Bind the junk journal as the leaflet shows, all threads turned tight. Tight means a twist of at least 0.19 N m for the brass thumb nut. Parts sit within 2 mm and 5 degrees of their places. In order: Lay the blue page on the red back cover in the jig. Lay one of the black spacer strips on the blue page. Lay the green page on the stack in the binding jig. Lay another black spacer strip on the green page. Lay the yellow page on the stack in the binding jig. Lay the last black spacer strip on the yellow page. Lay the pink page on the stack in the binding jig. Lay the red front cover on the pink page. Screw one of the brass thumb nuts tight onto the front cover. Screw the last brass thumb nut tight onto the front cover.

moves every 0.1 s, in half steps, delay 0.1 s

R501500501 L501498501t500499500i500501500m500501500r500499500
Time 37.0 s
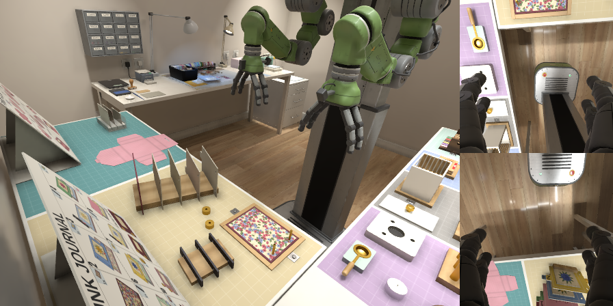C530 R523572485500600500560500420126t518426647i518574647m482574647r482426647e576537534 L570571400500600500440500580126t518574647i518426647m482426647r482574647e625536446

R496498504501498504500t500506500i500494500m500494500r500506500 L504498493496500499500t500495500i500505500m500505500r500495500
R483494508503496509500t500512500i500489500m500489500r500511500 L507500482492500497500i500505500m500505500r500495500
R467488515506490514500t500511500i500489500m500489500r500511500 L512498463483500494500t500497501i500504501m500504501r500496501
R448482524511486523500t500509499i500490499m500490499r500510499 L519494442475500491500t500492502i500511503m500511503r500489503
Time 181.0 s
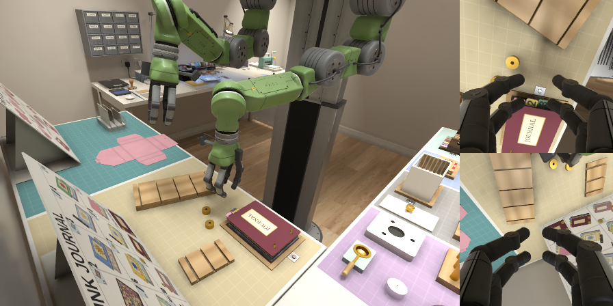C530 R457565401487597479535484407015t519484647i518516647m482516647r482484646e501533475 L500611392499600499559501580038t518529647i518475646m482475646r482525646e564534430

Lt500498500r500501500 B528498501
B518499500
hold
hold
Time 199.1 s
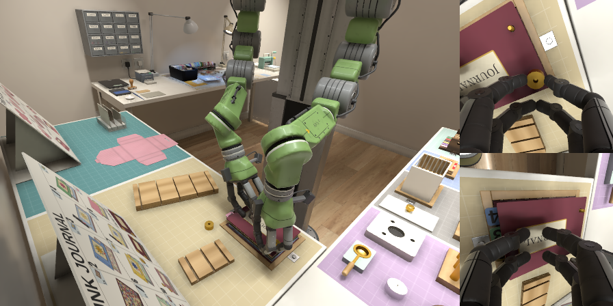C530 R521618379534586463558450436015t518485646i518516647m482516647r482484646e514551477 L528619352500600499505499400019t518516646i518481646m482493642r482506642e574550416

L505498520500620500500
L508498518500620500500
L511500514499610498500
L508500509499568498500i500516494
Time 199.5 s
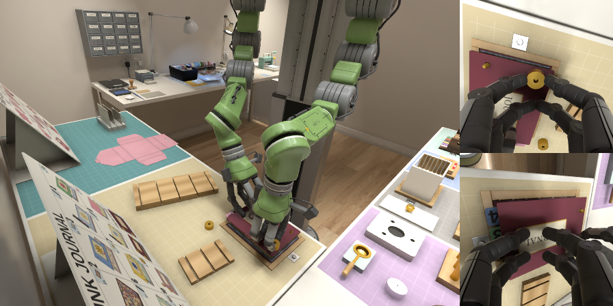C530 R521618379534586463558450436015t518485646i518516647m482516647r482484646e514551477 L529619356499600500427499432019t519517646i518481646m482493642r482507642e576554419

L503498505500526500500
hold
L499498503500500500500
Lt500493498i500512496m500501500r500499500
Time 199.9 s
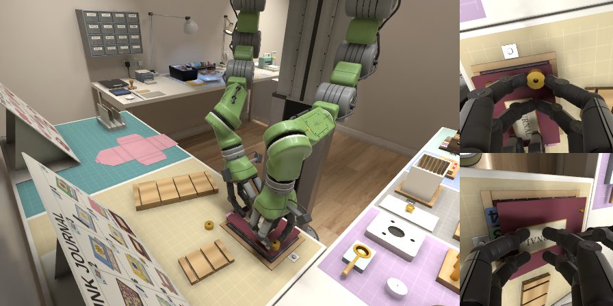C530 R521618379534586463558450436015t518485646i518516647m482516647r482484646e514551477 L530619357500600500414500449019t519517646i518481646m482493642r482507642e576554419

L501498502500504500500t500498499i500504499
L501498502500506500500t500501500i500499500m500499500r500501500
L499498503500500500500i500499500m500499500r500501500
L498500501500488500500t500501500i500498500m500498500r500502500
L495500496500452500500t500502500i500498500m500497500r500503500
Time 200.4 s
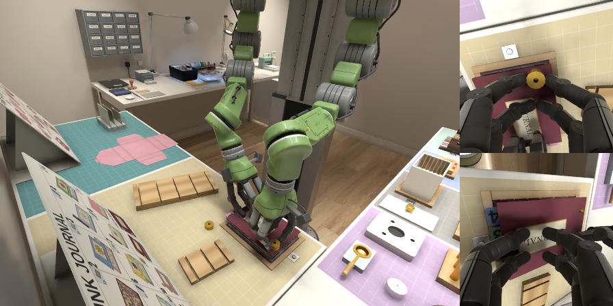C530 R521618379534586463558450436015t518485646i518516647m482516647r482484646e514551477 L530619357500600500414500449023t519518647i518479647m482492642r482508642e576554419

L491498489500412500500t500506500i500495500m500491501r500509501
L490498487500394500500t500506500m500488503r500512503
L492500486500392500500t500504500i500498500m500489503r500512503
L498498485500390500500m500492503r500508503
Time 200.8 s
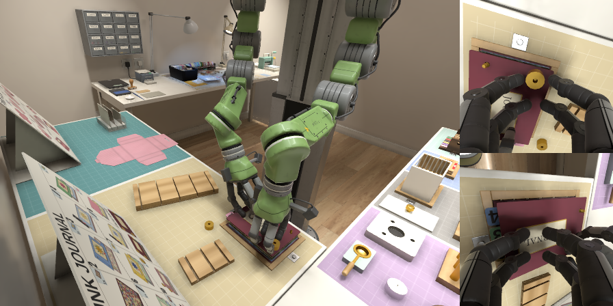C530 R521618379534586463558450436015t518485646i518516647m482516647r482484646e514551477 L528619355500600500461500408034t519524647i518475647m482482644r482517644e574551416

L501498483500390500500m500495502r500505502
L505498485500390500500m500497501r500503501
L508498486498390501500
L511498487498390501500m500499500
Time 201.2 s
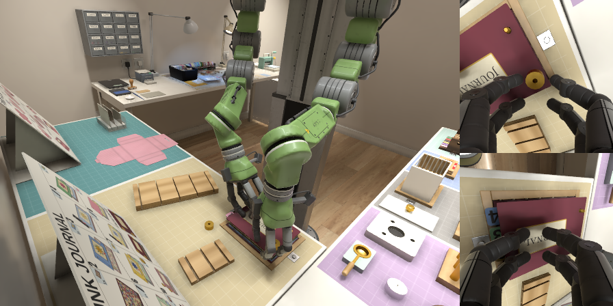C530 R521618379534586463558450436015t518485646i518516647m482516647r482484646e514551477 L529619351500600500541500409034t519525647i518475647m482476647r482524647e573548414

Re500500500 L513498490500390500500m500499500r500501500e502496492
L515498494501390502500
L517500497501390502500
L519500500500390500500
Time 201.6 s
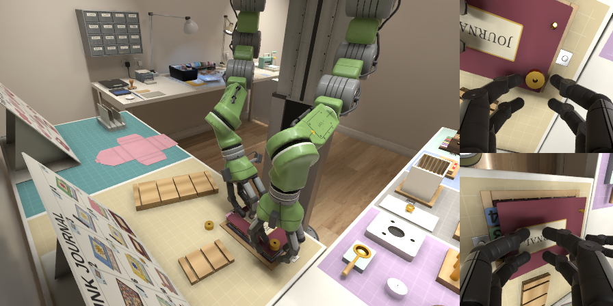C530 R521618379534586463558450436015t518485646i518516647m482516647r482484646e514550477 L532619348499600500594501467034t519525647i518475647m482475647r482525647e574546413

L518500503500390500500
L516498507500390500500
Rt500493502 L516498511500392500500
L515498514500390500500
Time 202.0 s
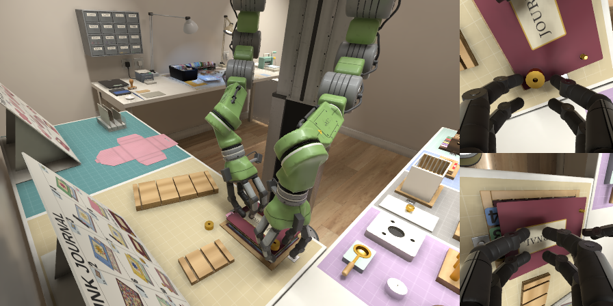C530 R521618379534586463558450436015t518485646i518516647m482516647r482484646e514550477 L535619349500600499589501546034t519525647i518475647m482475647r482525647e576545415

L512500516501390502500
L508500518501390502500
L504498519500390500500
L500498519500390500500
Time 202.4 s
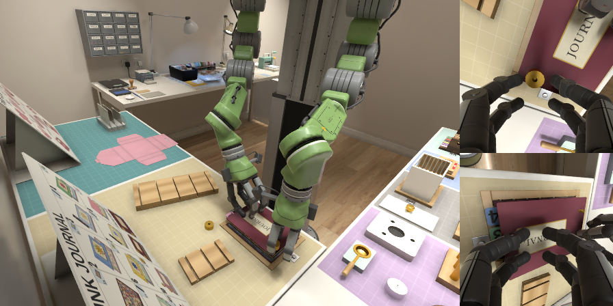C530 R521618379534586463558450436015t518485646i518516647m482516647r482484646e514550477 L538619352499600499527501596034t519525647i518475647m482475647r482525647e578543418

L495498519501390502500
L493500520501390502500e500496507
L491500517500390500500
L488500514502390499500
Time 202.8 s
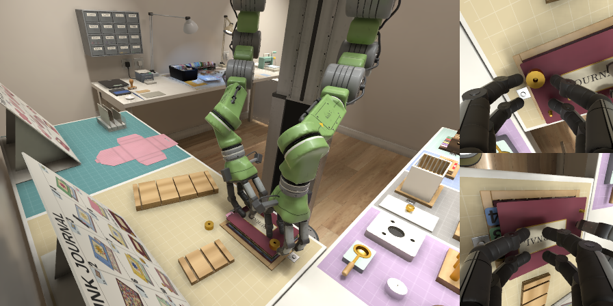C530 R521618379534586463558450436015t518485646i518516647m482516647r482484646e514550477 L537619356499600499448500586034t519525647i518475647m482475647r482525647e578541420

L486498511500390500500t500497500i500503500m500503500r500497500
L483498507500390500500t500495500i500506500m500505500r500495500
L484498505501396502500t500495500m500505500r500495500
L488498503501432502500t500495500i500506500m500505500r500495500
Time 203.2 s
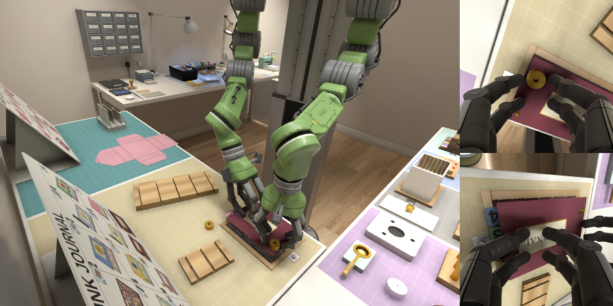C530 R521618379534586463558450436015t518485646i518516647m482516647r482484646e514550477 L533619358500600500402500522027t519521647i518478647m482478647r482522647e576537419

L495498503500470500500t500495500i500505500m500505500r500495500
L499498503500496500500t500497499i500506498m500505499r500495499
L504498502500514500500t500493497i500514495m500511496r500489496
L510500501500554500500t500489495i500520491m500516493r500484493
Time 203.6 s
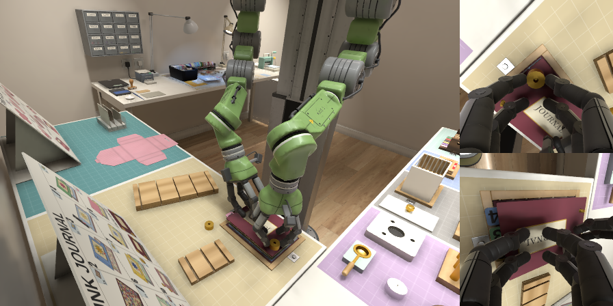C530 R521618379534586463558450436015t518485646i518516647m482516647r482484646e514550477 L533619358500600500400500501021t519518647i518481647m482484646r482516646e576537419

L513500499498594501500i500519492
L517498497498614501500t499486495i500520492m500509496r500491496
L517498493499618498500t499487496m500506498r500494498
L514498489499620498500
